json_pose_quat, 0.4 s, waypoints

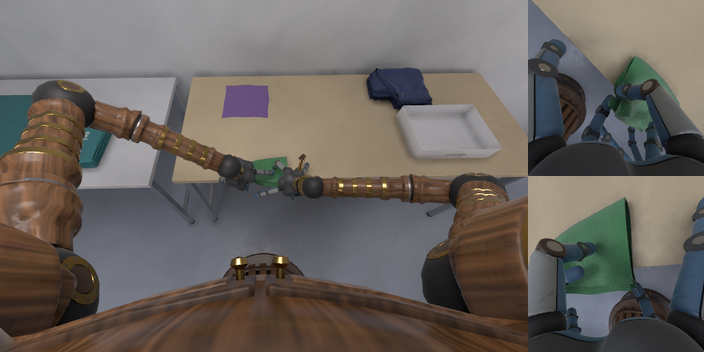R 552 -97 808, 52 31 -79, -67 -42 -61, 102, tips 0 -61 179, 146 0 158, 0 61 179, -145 0 158. L 550 67 838, 34 -12 -93, 94 13 32, 9, tips 0 14 176, 115 0 177, -1 -14 175, -123 0 175. Base. Camera 101 -3 1703, 47 -1 -89, -3 -100 0
{"right": {"position": [0.552, -0.097, 0.808], "rotation": [0.278, -0.827, 0.462, -0.161], "gripper": 0.102, "thumb": [0.000, -0.061, 0.179], "index": [0.146, 0.000, 0.158], "middle": [0.000, 0.061, 0.179], "ring": [-0.145, 0.000, 0.158]}, "left": {"position": [0.550, 0.067, 0.838], "rotation": [0.169, 0.655, 0.733, 0.069], "gripper": 0.009, "thumb": [0.000, 0.014, 0.176], "index": [0.115, 0.000, 0.177], "middle": [-0.001, -0.014, 0.175], "ring": [-0.123, 0.000, 0.175]}, "base": [0.000, 0.000, 0.000]}

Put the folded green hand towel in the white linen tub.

{"right": {"position": [0.577, -0.085, 0.807], "rotation": [0.279, -0.827, 0.462, -0.161], "gripper": 0.094, "thumb": [0.000, -0.057, 0.179], "index": [0.146, 0.000, 0.157], "middle": [0.000, 0.055, 0.178], "ring": [-0.146, 0.000, 0.157]}, "left": {"position": [0.550, 0.067, 0.839], "rotation": [0.147, 0.673, 0.724, 0.040], "gripper": 0.000, "thumb": [0.000, 0.011, 0.174], "middle": [0.000, -0.007, 0.171], "ring": [-0.129, 0.000, 0.171]}}
